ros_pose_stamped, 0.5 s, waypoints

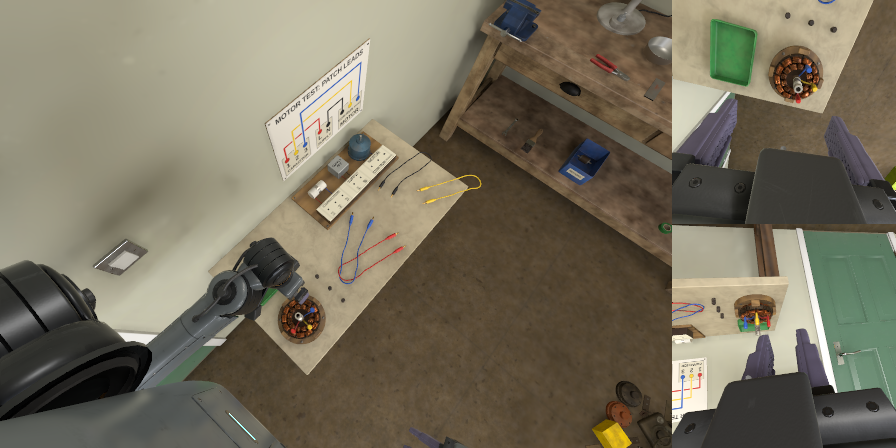R 157 -222 1075, -15 69 -70, -98 -21 0, 26. L 238 215 1147, 0 0 -100, 0 -100 0, 94. Base. Head 39 69. Camera 204 35 1893, 29 23 -93, 62 -78 0
right_pose: {position: {x: 0.1566, y: -0.2220, z: 1.0749}, orientation: {x: -0.718, y: 0.580, z: 0.299, w: 0.241}}
right_gripper: {position: 0.0262}
left_pose: {position: {x: 0.2378, y: 0.2146, z: 1.1475}, orientation: {x: 1.000, y: 0.000, z: 0.000, w: 0.000}}
left_gripper: {position: 0.0940}
base: {forward: 0.0000, left: 0.0000, turn_left: 0.000}
head: {pan: 0.673, tilt: 1.196}

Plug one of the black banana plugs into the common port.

right_pose: {position: {x: 0.1577, y: -0.2226, z: 1.0753}, orientation: {x: -0.718, y: 0.580, z: 0.299, w: 0.241}}
left_pose: {position: {x: 0.2387, y: 0.2141, z: 1.1476}, orientation: {x: 1.000, y: 0.000, z: 0.000, w: 0.000}}
base: {forward: 0.0723, left: -0.0586, turn_left: 0.189}
